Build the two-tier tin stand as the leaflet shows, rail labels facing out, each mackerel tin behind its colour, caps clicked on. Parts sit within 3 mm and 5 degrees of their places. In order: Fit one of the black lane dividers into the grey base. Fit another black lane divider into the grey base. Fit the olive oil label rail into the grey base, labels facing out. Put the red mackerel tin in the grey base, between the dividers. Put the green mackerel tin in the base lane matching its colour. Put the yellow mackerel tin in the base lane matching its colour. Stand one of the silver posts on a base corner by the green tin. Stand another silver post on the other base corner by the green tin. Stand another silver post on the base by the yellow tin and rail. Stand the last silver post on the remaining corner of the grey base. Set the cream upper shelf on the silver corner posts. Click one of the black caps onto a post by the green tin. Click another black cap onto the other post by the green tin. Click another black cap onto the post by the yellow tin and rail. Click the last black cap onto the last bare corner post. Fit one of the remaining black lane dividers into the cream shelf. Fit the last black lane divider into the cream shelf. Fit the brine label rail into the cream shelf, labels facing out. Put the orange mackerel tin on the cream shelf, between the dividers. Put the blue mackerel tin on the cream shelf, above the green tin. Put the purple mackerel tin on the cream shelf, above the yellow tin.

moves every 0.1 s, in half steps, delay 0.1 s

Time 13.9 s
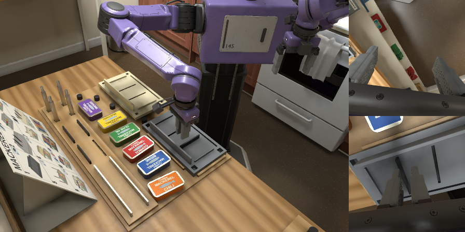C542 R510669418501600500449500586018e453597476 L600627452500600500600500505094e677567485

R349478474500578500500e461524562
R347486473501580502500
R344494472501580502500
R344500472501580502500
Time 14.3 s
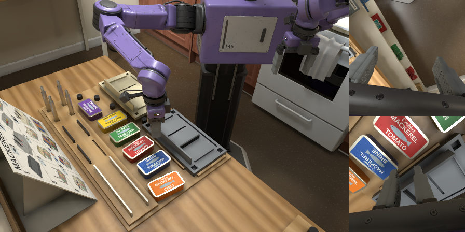C542 R488665414501600500488500599026e446600487 L600627452500600500600500505094e677567485

R344508472501580502500
R344514472501582502500
R345522474501580502500
R347530473499580503500
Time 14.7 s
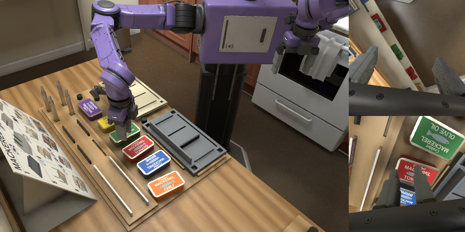C542 R463665410501600500531499595026e444602491 L600627452500600500600500505094e677567485

R355542475499574503500e506512480
R370552477499566503500
R402556483499550503500
R438554487499532503500
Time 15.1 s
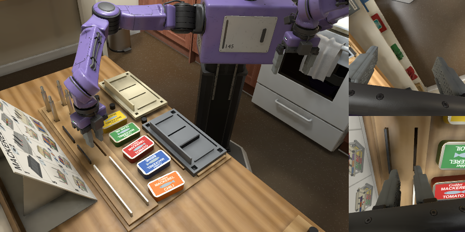C542 R441671406501600501566499575026e445604489 L600627452500600500600500505094e677567485

R468538494
hold
R496508498498502501500
R499502498
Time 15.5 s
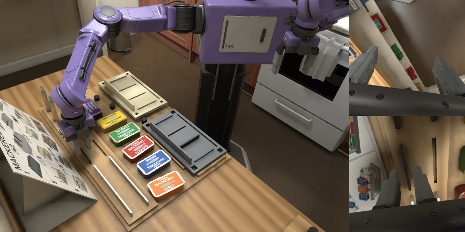C542 R433678405500600501576499565026e446605485 L600627452500600500600500505094e677567485

hold
hold
R500512500
R500522500
R501532502
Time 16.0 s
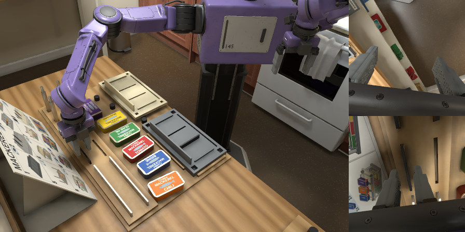C542 R432678404500600500576500565026e446605485 L600627452500600500600500505094e677567485

R500534500
R500526500
hold
hold
